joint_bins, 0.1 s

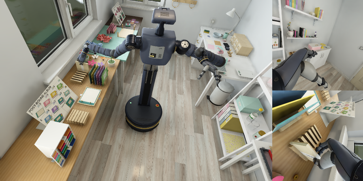R joints -30 30 105 61 48 -77 -104, -95 -786 155, -28 -38 -88, 96 -17 -24, 10, tips 15 34 123, 24 59 124, 6 58 125, -9 40 60, -21 40 55. L joints 59 73 -29 141 37 -99 123, 493 330 596, 78 -23 -58, -41 -89 -20, 96, tips 15 12 123, 21 -106 124, 4 -106 125, -13 -107 122, -28 -104 102. Torso joints 816. Base. Camera 1272 -164 1263, -68 1 -74, -6 100 8

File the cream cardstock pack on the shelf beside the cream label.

126 128 129 134 129 123 132 0 128 128 128 128 128 128 128 128 128 128 128 128 128 128 128 128 128 128 128 128 128 128 255 128 128 128 128 128 128 128 128 128 128 128 128 128 128 128 128 128 128 128
